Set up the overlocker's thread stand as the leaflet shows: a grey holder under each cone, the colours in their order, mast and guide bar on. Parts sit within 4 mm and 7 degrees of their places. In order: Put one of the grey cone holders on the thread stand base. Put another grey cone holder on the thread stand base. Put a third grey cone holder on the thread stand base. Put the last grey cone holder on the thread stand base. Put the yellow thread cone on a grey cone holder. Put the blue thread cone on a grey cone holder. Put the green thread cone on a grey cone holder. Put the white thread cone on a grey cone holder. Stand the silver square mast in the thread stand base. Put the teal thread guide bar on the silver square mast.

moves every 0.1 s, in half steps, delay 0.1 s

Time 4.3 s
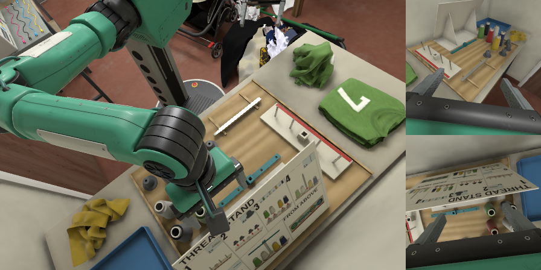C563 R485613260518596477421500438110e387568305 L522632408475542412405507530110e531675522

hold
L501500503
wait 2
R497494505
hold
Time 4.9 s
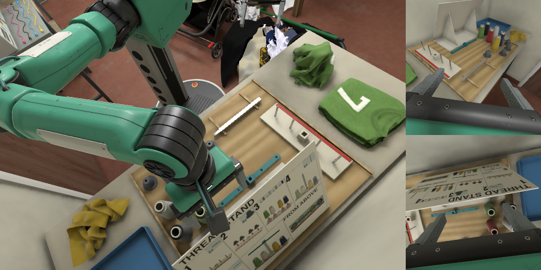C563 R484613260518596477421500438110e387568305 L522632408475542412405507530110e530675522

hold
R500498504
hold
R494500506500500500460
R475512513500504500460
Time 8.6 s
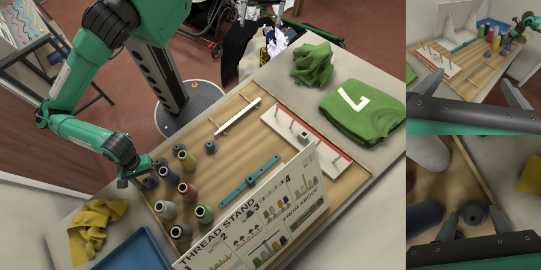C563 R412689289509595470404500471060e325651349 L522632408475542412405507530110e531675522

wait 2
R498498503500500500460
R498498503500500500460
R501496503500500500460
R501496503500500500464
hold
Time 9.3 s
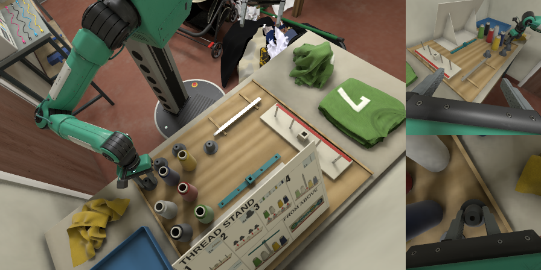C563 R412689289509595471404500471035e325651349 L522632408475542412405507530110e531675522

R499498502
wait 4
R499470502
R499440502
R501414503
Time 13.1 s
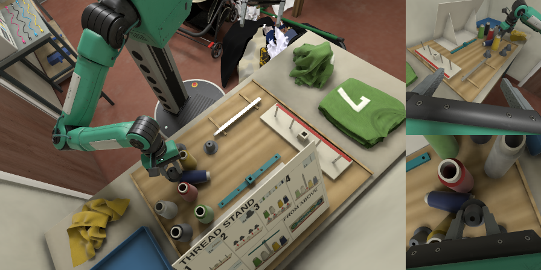C563 R443676294512595472409500459035e351655326 L522633408475542412405507530110e531675522

R560502517501488498500e554510475
R561502516501488498500e557510477
R563500517501488498500e558512480
R564496519501488498500
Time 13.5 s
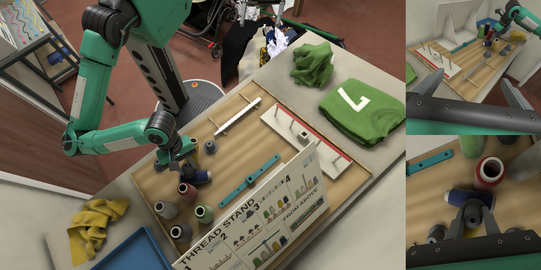C563 R456676297514595473412500452035e363657321 L522633408475542412405507530110e531675522

R566490523498488499500
R569488523498488499500
R572484525501488498500e574506481
R575482527501486498500e578500481
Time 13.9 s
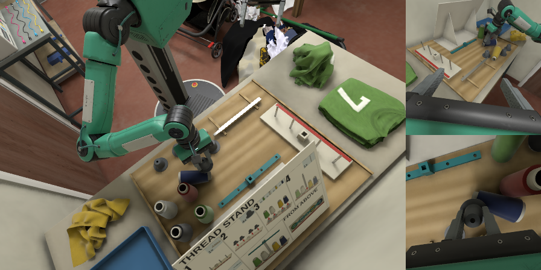C563 R471675301517595474417500444035e378659317 L522632408475542412405507530110e531675522

R580478527500486500500e583498482
R583476530500486500500e586496484
R584472532499484497500e588488485
R583468534499484497500e585480486
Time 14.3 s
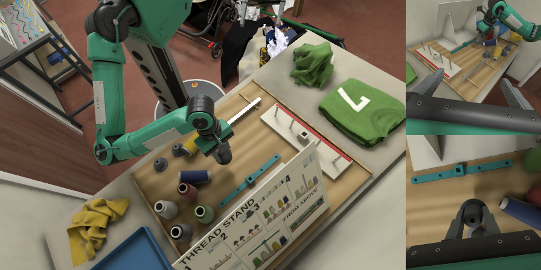C563 R488671307519595477423500436035e396657313 L523633408475542412405507530110e531675522

R584462535501484498500e590474486
R583458537500484500500e589466488
R582454536500484500500e587460490
R579450536501486498500e582452491
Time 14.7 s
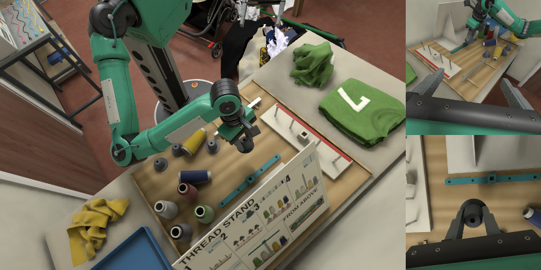C563 R507663314522595479432499427035e415650310 L523632408475542412405507530110e531675522

R574448536501486498500e576448492
R569446533499488497500e571442493
R563444531498488499500e565438494
R557442527500490500500e559436497
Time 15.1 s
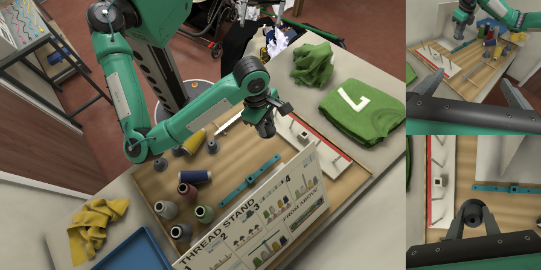C563 R523652321524595481439500421035e430637308 L523633408475542412405507530110e531675522

R553442522501492498500e553432498
R547442519501494498500e546428499
R541442514e542428501
R536442511e534434503
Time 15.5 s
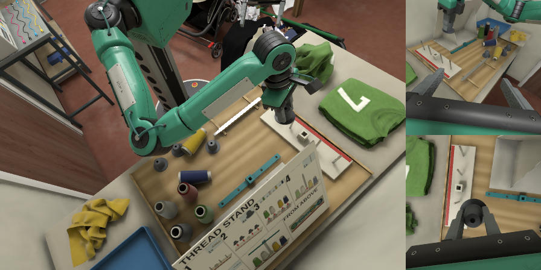C563 R534640325525595483444500417035e440622308 L523633408475541412405507530110e531675522

R531444508e528438504
R525444502e526436505
R522446500e518440505
R518450497e516442505 Le501500498
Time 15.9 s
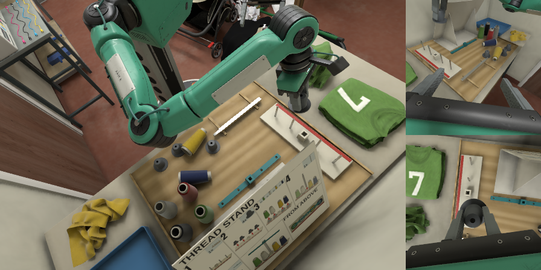C563 R541628326525595483444500417035e445608309 L523633408475541412405507530110e530674522

R515452495500502500500e513444506 Le504502498
R510456492500504500500e510452506
R509456494498504499500e506454506
R506462494498504499500e507462507
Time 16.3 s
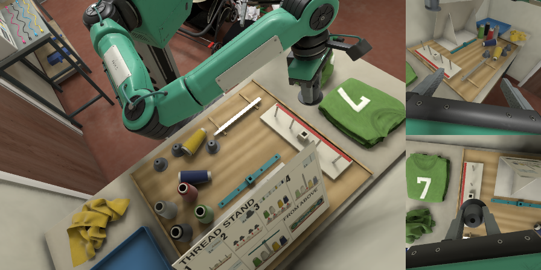C563 R544619324525595483442500418035e447597309 L523633408475541412405507530110e531675522

R503464495e507468507
R502470494500502500500e506472506
R502476494500502500500e506476506
R500482496500504500500e504484505
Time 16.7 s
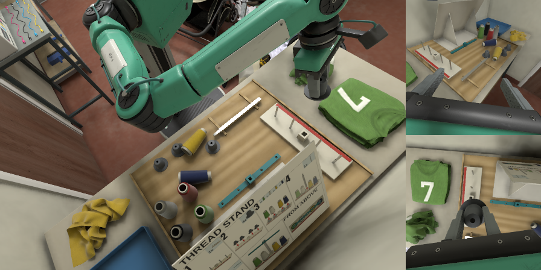C563 R546612323525595482441500419035e447591310 L523632408475541412405507530110e531674522

R498486499e502488504
hold
hold
hold
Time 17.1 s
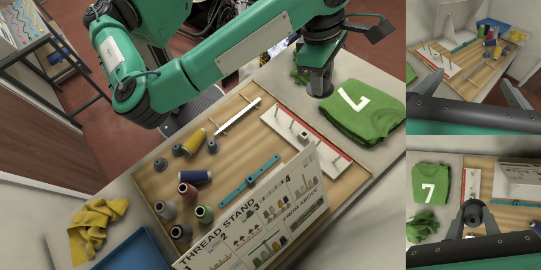C563 R546610322524595482440500420035e447589311 L523632408475541412405507530110e531675522

hold
hold
R497498501
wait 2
R498502499
R507522497
R514548493
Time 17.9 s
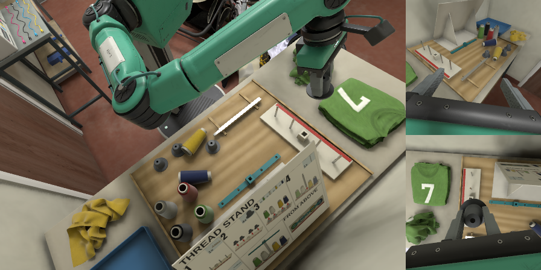C563 R546612322524595482440500420035e447590311 L522632408475541412405507530110e531675522

R524572489
R530588486
R533596486
R531598484
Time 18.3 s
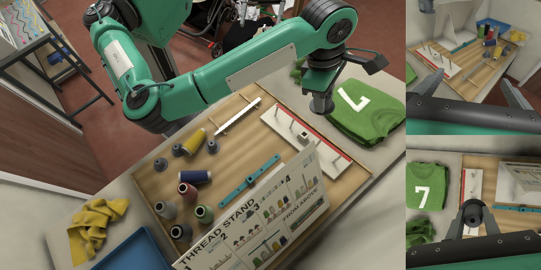C563 R553630318524595482439500420035e450598311 L523633408475541412405507530110e531675522

R530598486
R527598487
R527596487
R526594488
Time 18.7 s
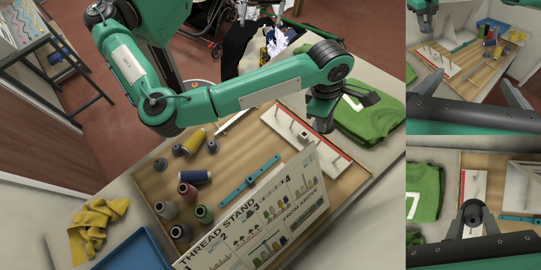C563 R560652315524595482439500420035e454608314 L523632408475541412405507530110e531675522

R521578490
R514554493
R506526499
R500506500
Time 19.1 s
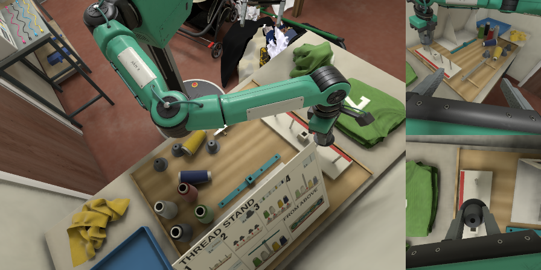C563 R563665313524595482439500420035e457614316 L523633408475541412405507530110e531675522

hold
hold
R497500501509500508500
R494506501516500515500
R496510502514500511500
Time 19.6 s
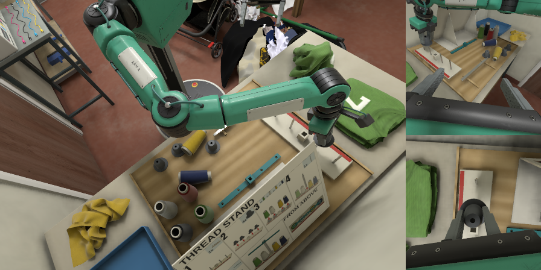C563 R563666313521597486439501420035e459614318 L522632408475541412405507530110e531675522

R496516502
R496520502502500501500
R496526502
R498540499
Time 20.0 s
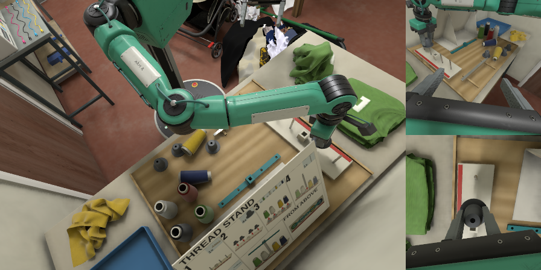C563 R563670314517598491440503420035e460616319 L522632408475541412405507530110e531675522

R498556499
R498558499
R498550499
R498536499
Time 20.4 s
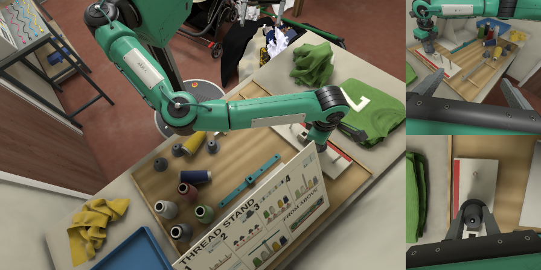C563 R563681314516598491440503420035e460622320 L523633408475541412405507530110e531675522

R498522499
R498510499
hold
hold
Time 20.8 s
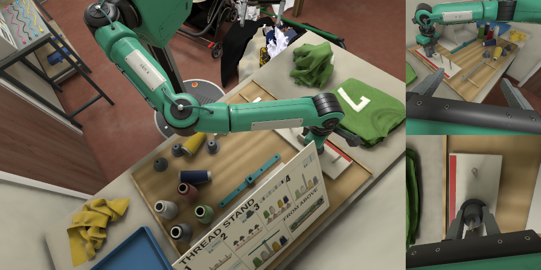C563 R563686314517598491440503420035e460623321 L523632408475541412405507530110e531675522

R498498499500500500517
hold
R497498501
hold
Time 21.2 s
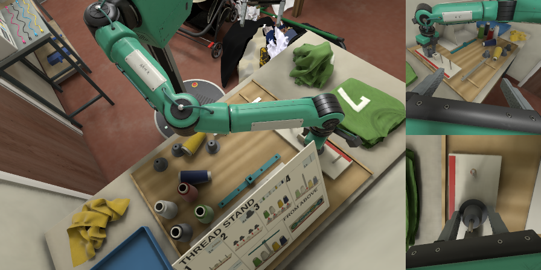C563 R563686313516598491439503420052e460623321 L523633408475541412405507530110e531675522

hold
hold
hold
R499472502
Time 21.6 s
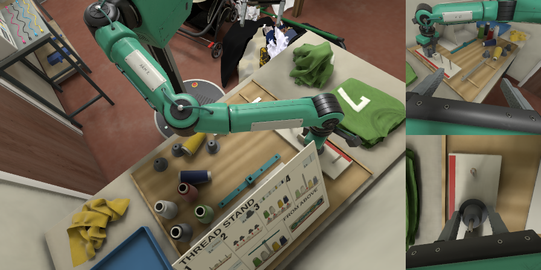C563 R563686313516598491440503420052e460623321 L523632408475541412405507530110e531675522

R499442502
R497412501
R497398501
R499390502
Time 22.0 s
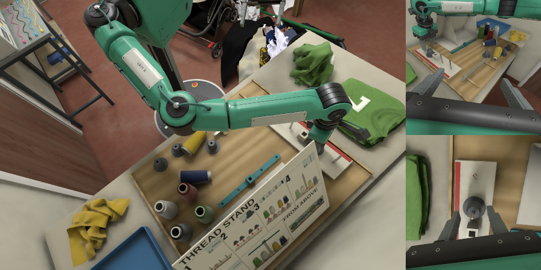C563 R563670313517598491439503420052e460616319 L523632408475541412405507530110e531675522

R496390502
R488392504
R475396505498502499500
R453410510498506499500
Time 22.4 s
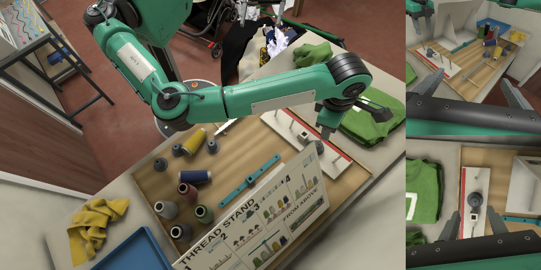C563 R560647314517598490439502421052e458605316 L523633408475541412405507530110e531675522

R431428515500510500500
R410460518500512500500
R398492522498514499500
R392516521499516502500
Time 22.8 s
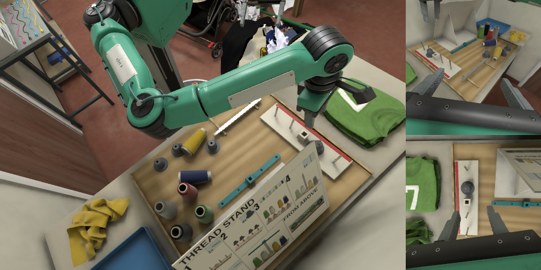C563 R543637318517598487433502426052e444603308 L523632408475541412405507530110e531675522

R393524519499516502500
R394526517500514500500
R392526516500514500500e411508472
R391526511500514500500e414510478
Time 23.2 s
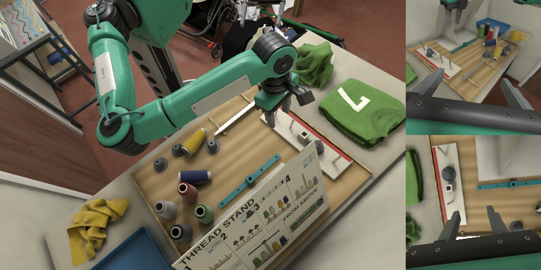C563 R521642321516597484425502434052e425605301 L523632408475541412405507530110e531675522

R392524509500516500500e414512483
R392526505499516502500e412510486
R392526502499514502500e408506491
R391522499499514502500
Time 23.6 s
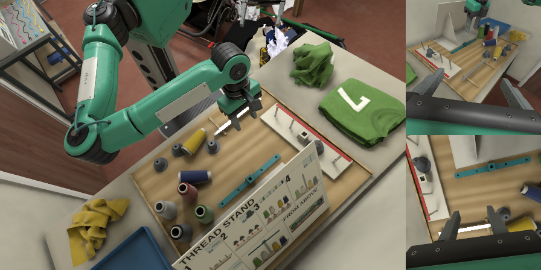C563 R498648322515597481418501442052e404607298 L522633408475541412405507530110e531675522

R391520496498516499500
R390522494498516499500
R392520490499514502500
R392518488499514502500
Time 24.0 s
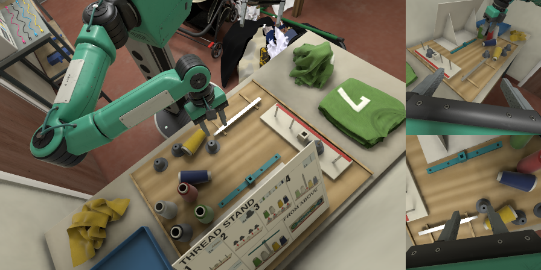C563 R475652320513597478412501452052e381607299 L522632408475541412405507530110e530674522

R393516486499516502500
R394514484498516499500
R396514481498514499500
R395514478497514501500
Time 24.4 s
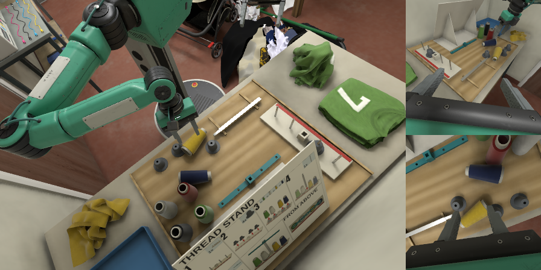C563 R452656316511596475407501462052e355603308 L522632408475541412405507530110e530674522

R396514476499514502500e392480561
R397518475499514502500e398480570
R403524473497514501500e409478572
R415546477497512501500e430474562
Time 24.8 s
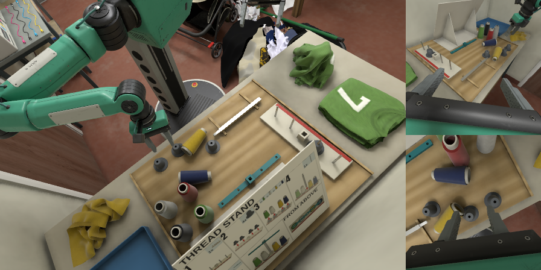C563 R430660311508596473404500472052e333598323 L522632408475542412405507530110e531675522

R434566484498510499500e458480544
R460568491
R483554496
R496528502
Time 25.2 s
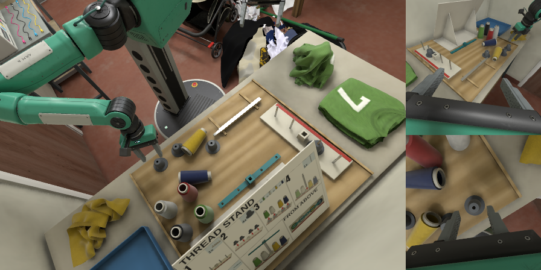C563 R420674308507596472403500476052e327595329 L522632408475542412405507530110e531675522

R500508504500502500500
hold
hold
hold
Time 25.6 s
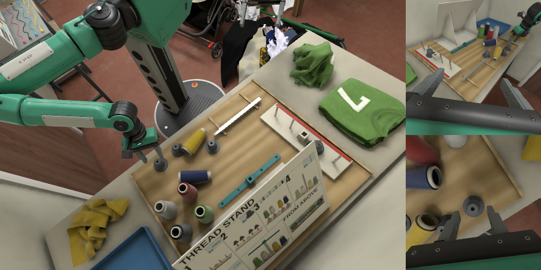C563 R420675308507596472403500477052e328595328 L522632408475542412405507530110e531675522

hold
hold
R502496501
hold
R501498503
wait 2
R501518503500500500508
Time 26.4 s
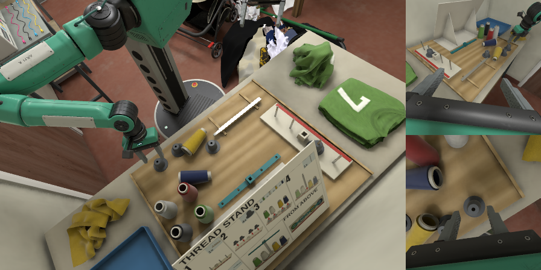C563 R421675308507596472403500477052e328595328 L522632408475542412405507530110e531675522

R502538501
R501548498
R500548496
R500540500
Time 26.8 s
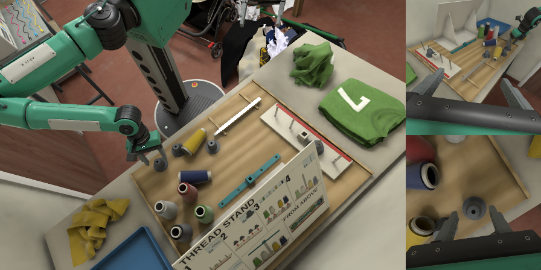C563 R421684307507596472403500477060e332596324 L522633408475542412405507530110e531675522

R499526502
R499512502
hold
hold
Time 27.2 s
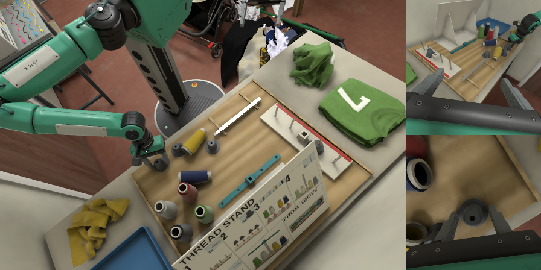C563 R421689307507596472403500477060e333597323 L522632408475542412405507530110e531675522

hold
R501496503500500500460
R501496503500500500460
R498498503500500500460
R498498503500500500465
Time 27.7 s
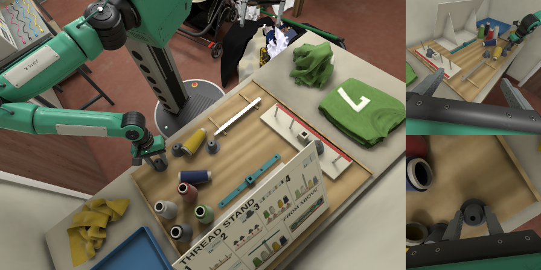C563 R421689307507596472403500477035e333597323 L522632408475542412405507530110e531675522

hold
hold
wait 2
R500470500
R502440501e479498518
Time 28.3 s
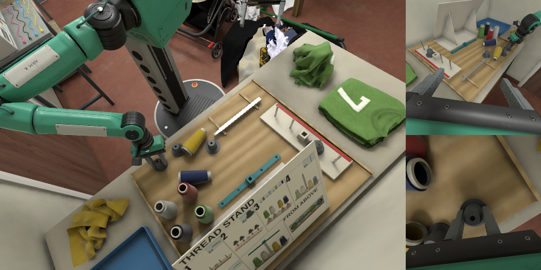C563 R421687307507596472403500477034e333596323 L522633408475542412405507530110e531675522

R505412503498498499500e475500524
R513398506498496499500e484506518
R528396508499494502500
R546400510499490502500
